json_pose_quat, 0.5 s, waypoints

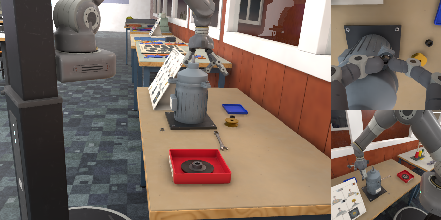R 642 53 210, 0 0 -100, 85 -53 0, 7, tips 0 -16 158, 30 119 162, 0 14 160, -30 119 162. Base. Camera -317 -1035 488, 55 77 -31, 82 -57 4
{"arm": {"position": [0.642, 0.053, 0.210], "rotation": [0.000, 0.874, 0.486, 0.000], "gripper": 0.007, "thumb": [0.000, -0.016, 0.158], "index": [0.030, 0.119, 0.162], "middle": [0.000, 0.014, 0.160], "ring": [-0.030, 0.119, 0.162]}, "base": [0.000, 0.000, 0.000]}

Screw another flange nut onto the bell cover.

{"arm": {"position": [0.640, 0.052, 0.209], "rotation": [-0.001, 1.000, 0.015, 0.000], "gripper": 0.000, "thumb": [0.000, -0.012, 0.156], "index": [0.030, 0.108, 0.169], "middle": [0.000, 0.009, 0.157], "ring": [-0.030, 0.109, 0.169]}, "base": [0.000, 0.000, -0.001]}
